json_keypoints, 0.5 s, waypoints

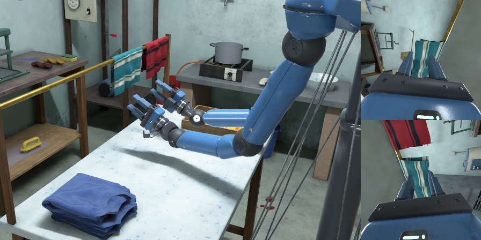R 681 -119 215, 89 0 46, 46 2 -89, 39. L 689 61 202, 88 -5 47, -47 1 88, 41. Base. Camera -20 1345 759, 34 -85 -39, -92 -39 5
{"right": {"points": [574.8, -118.4, 159.6, 667.4, -119.3, 241.3, 694.6, -118.0, 189.4]}, "left": {"points": [583.5, 67.4, 145.9, 675.1, 61.3, 228.9, 703.6, 60.9, 175.4]}, "base": [0.0, 0.0, 0.000]}

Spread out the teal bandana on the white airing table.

{"right": {"points": [634.0, -147.4, 167.5, 719.1, -132.2, 255.7, 749.5, -126.5, 205.9]}, "left": {"points": [636.6, 65.3, 158.7, 724.3, 65.4, 246.1, 755.3, 65.5, 194.0]}, "base": [-0.1, -0.1, 0.001]}
